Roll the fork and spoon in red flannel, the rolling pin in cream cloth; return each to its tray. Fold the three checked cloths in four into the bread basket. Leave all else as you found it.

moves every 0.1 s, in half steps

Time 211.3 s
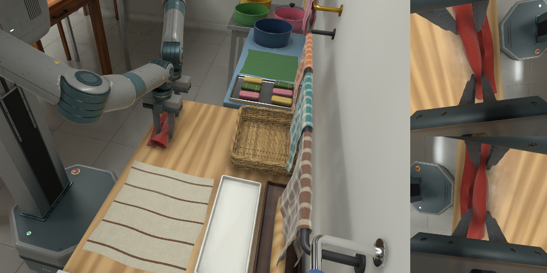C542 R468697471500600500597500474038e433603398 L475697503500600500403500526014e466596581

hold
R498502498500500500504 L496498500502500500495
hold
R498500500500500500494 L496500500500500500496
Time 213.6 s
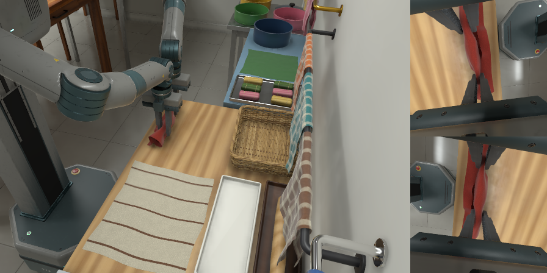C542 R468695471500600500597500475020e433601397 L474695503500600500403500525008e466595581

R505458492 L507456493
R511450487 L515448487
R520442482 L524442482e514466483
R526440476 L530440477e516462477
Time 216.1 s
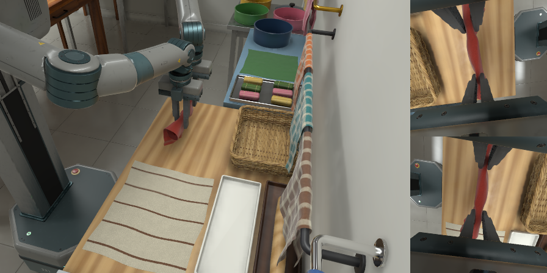C542 R485672455500600500597500474020e434586389 L493672487500600500403500526009e473583566

B502495500
B503494500
B503493500
B503492500
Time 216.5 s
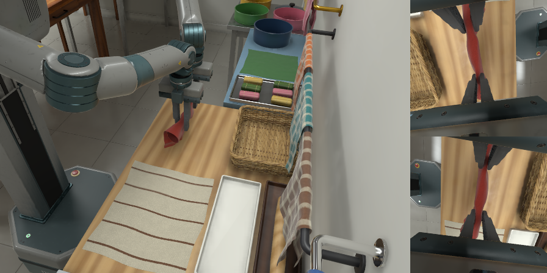C542 R486672452500600500597500474020e435586386 L494673484500600500403500526009e473583564

B504491500
B504490500
B504490500
B504491500
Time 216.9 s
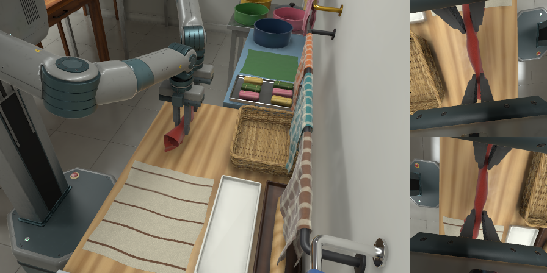C542 R486672447500600500597500474020e435586381 L494673479500600500403500526009e474583559

B504491500
L498498502500498500500 B504491500
B504492500
B503493500
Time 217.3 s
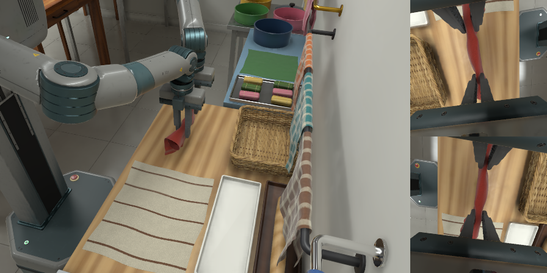C542 R487672443500600501597500474020e436586377 L495672475500600500403500525009e475583555

B502493500
B502494500
B502496500
B502497500
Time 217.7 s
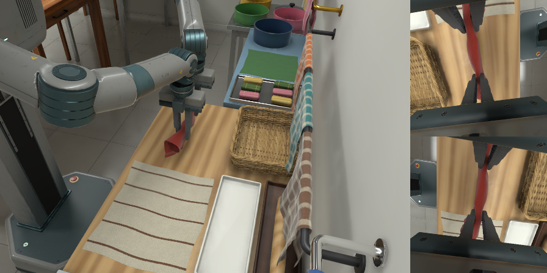C542 R487672441500600501597500474020e436586375 L495672473500600500403500525009e475583553

hold
hold
B500499500
B501497500
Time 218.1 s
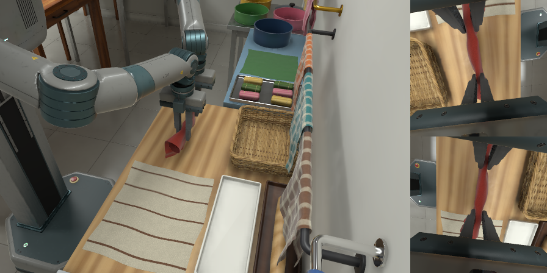C542 R488672440500600500597500474020e437586374 L495673472500600500403500525009e475583552

B502495500
B502494500
B503493500
B503493499
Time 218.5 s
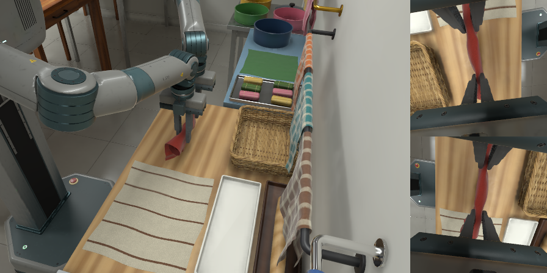C542 R488672437500600500597500474020e437586372 L496673469500600500403500525009e475583549

B504492500
B504491500
B504490500
B504491500
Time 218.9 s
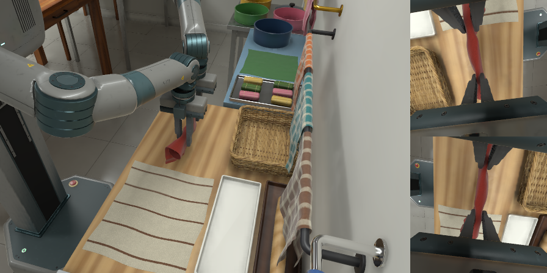C542 R489672433500600500597500474020e437586367 L496673465500600500403500525009e476583545

B504491500
B504491500
B503491500
B503492500
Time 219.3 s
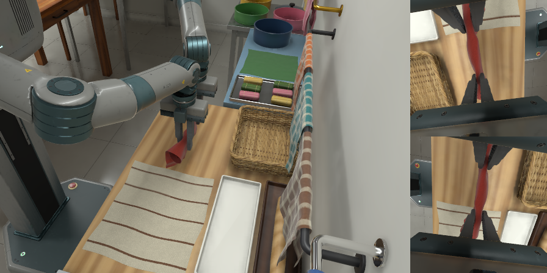C542 R489672429500600500597500474020e438586363 L497673461500600500403500525009e477583541

B503493500
B503495500
B502496500
B501497500
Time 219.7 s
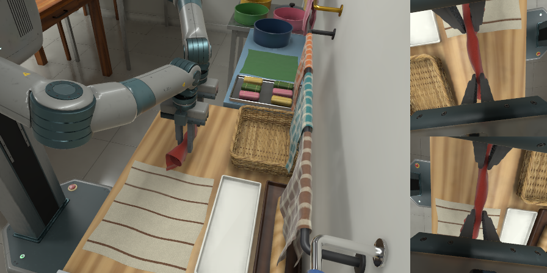C542 R490672426500600501597500474020e438586360 L497673458500600500403500525009e477583538

hold
hold
B501499500
B501497500
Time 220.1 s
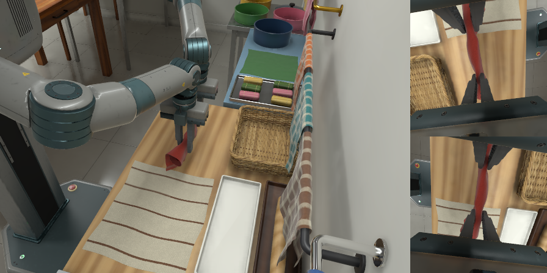C542 R489672426500600500597500474020e439586360 L497672458500600500403500525009e477583538

L500498498 B502495500
B502494500
B503494500
B503493500
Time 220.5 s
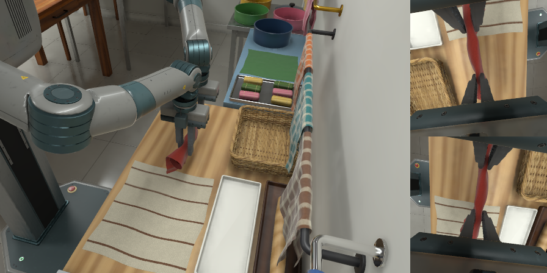C542 R490672423500600500597500474020e439586357 L498672455500600500403500525009e477583535

B504492500
B504491500
B504490500
B504490500
